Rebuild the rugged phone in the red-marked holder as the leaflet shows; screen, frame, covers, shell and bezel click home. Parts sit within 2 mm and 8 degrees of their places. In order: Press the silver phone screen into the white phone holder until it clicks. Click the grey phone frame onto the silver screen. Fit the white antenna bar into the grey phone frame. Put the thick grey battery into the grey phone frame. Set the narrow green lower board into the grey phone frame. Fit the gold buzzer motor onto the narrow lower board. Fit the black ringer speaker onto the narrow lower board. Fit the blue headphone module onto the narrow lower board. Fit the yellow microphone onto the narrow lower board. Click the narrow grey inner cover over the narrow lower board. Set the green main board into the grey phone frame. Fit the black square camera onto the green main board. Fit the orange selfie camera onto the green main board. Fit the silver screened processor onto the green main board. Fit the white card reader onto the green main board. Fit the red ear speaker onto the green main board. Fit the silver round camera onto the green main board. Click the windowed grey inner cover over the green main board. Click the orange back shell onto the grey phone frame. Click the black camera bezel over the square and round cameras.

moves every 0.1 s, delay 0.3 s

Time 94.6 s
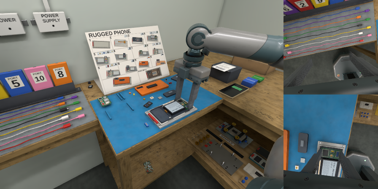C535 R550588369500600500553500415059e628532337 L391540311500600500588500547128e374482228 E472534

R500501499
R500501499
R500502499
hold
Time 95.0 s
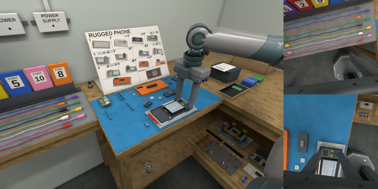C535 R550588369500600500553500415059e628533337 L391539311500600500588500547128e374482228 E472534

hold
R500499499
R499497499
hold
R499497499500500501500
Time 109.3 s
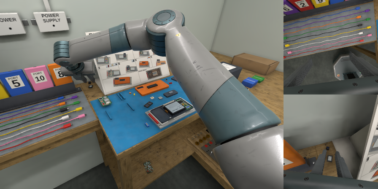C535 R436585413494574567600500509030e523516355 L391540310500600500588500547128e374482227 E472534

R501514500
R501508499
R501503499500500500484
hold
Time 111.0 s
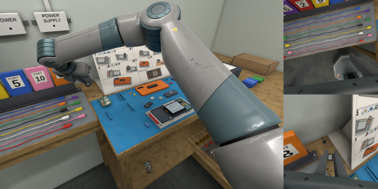C535 R439581402506574567600500491019e518512352 L391540310500600500588500547128e374482227 E472534

R591500474499522499500e550488508
R592500478499521499500e554489507
R593499481500520499500
R593500482500519500500
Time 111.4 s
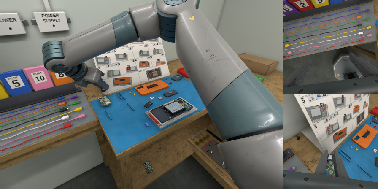C535 R466580387526574562592501461019e528505352 L391540310500600500588500547128e374482228 E472534

R593500484499518500500
R593500485499518500500e567499501
R593500486499518499500e568501498
R593500487499519499500e570503495
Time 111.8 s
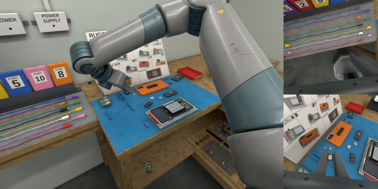C535 R494580382538574556582501443019e545502354 L391540310500600500588500547128e374482228 E472534

R593500487499519499500e572508493
R591501488499519499500e572513491
R580507489500518500500e563516491
R565512491500515500500e550517493
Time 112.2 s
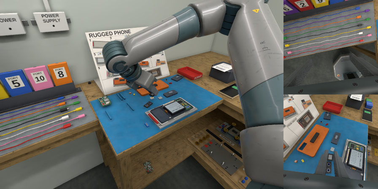C535 R522580378547574547570501429019e567501354 L391540310500600500588500547128e374482228 E472534

R542512494500510499500
R523507496
hold
R503500498500501500500
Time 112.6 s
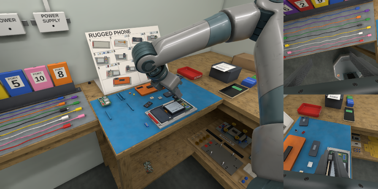C535 R546582375555575538556501417019e588505351 L391540310500600500588500547128e374482228 E472534

hold
hold
R500504500
R500508500
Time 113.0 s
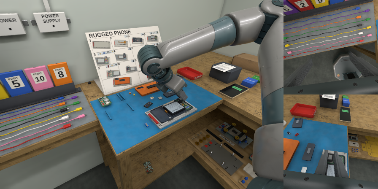C535 R550584374557574536553500415019e592507350 L391540310500600500588500547128e374482228 E472534

R500509500
R500507499
R500504499
R500503499
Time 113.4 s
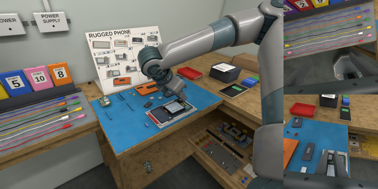C535 R550585374557574536553500415019e592508351 L391540310500600500588500547128e374482228 E472534

R501502499
hold
hold
R501500499500500501510
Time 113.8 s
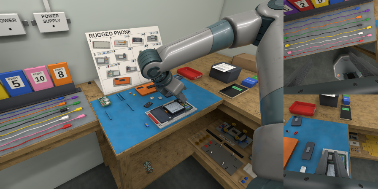C535 R550587374557574536553500415019e592509351 L391540310500600500588500547128e374482228 E472534

R501500499500500501503
R500498499
R500491499500500500500
R499485498500499500500
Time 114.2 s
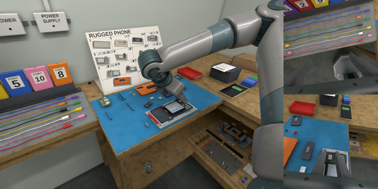C535 R550587374557574536553500415029e592509351 L391540310500600500588500547128e374482228 E472534

R494482495498494502500
R487484489496486505497
R478489483493477509500
R471493477490469511500
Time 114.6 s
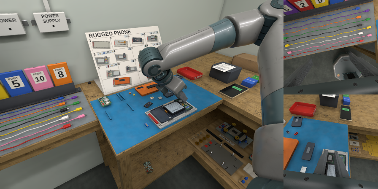C535 R550585374556575536554500416022e593508351 L391540310500600500588500547128e374482228 E472534

R466497474487464512500e527504488
R464499472485462511500
R463500472484462510500
R463501471483461508500
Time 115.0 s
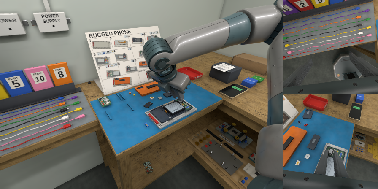C535 R543582369539582541573500431019e598507348 L391540310500600500588500547128e374482228 E472534

R463501471482461507500
R463501471481461505500
R463501472481462503500e497506505
R463501472481461501500
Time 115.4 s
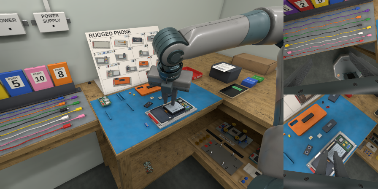C535 R531582361514592537594499467019e605509345 L391540311500600500588500547128e374482228 E472534

R463501471481461499500
R464502472482462497500
R468509475484467496500
R474515479487473496500e467505518
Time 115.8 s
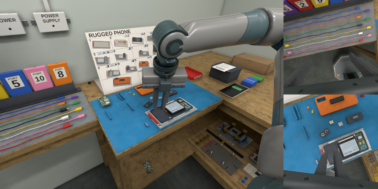C535 R521582353500597522600499503019e605512346 L391540311500600500588500547128e374482228 E472534

R483514486492482498500e477504512
R491509492
hold
hold
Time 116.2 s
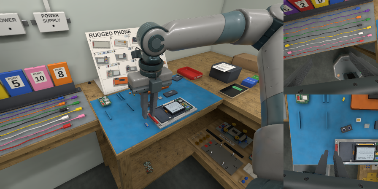C535 R510585345500600502590499543019e596512351 L391540310500600500588500547128e374482228 E472534

hold
R501499499500500500500
R501500499
R501507499
R500513499500499500500
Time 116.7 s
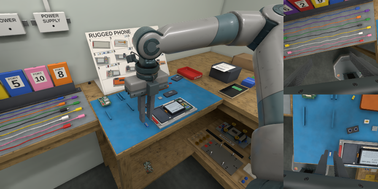C535 R509587343500600500588500548019e593513353 L391540310500600500588500547128e374482228 E472534

R500515500
R500512500
R500507500
R500503499500500500488
hold
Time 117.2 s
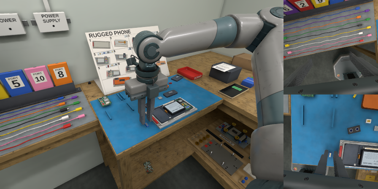C535 R509590343500600500588500548019e593515354 L391540310500600500588500547128e374482228 E472534

hold
hold
R500498499
R500490499500500500497
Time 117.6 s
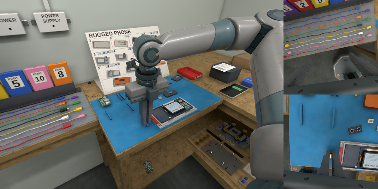C535 R509592344500600500587500549008e592516354 L391540310500600500588500547128e374482228 E472534

R502480500500501500505
R508473503500507500500
R515473506500514500500e516489488
R525479511500524500500
R534485514500531500500
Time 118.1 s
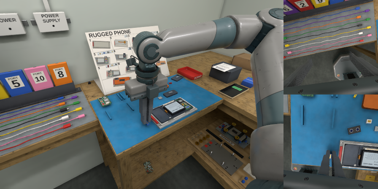C535 R509589344500600500588500548008e593515354 L391540310500600500588500547128e374482228 E472534

R539492517500536500500
R542496518500538499500
R542498519500539499500e536512483
R542499519501539499500e535513483
